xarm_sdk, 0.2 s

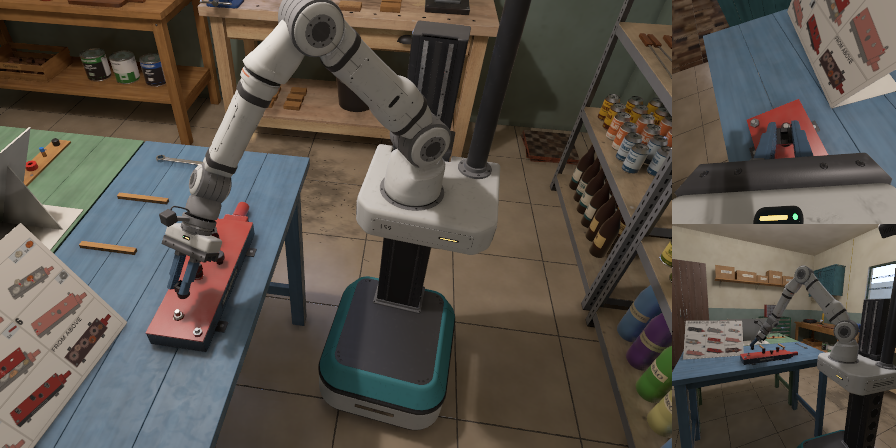R 515 -414 120, 65 -14 -75, -21 -98 0, 21. Base. Camera 1042 67 898, -70 -19 -68, -27 96 1
arm.set_servo_cartesian([515.2, -414.0, 120.3, 180.0, -41.5, -11.9])
arm.set_gripper_position(160)
base.move(0.0, 0.0, 0.0)

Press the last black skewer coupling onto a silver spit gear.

arm.set_servo_cartesian([512.4, -415.2, 102.6, 179.7, -41.3, -12.4])
arm.set_gripper_position(71)
base.move(0.1, 0.0, 0.0)
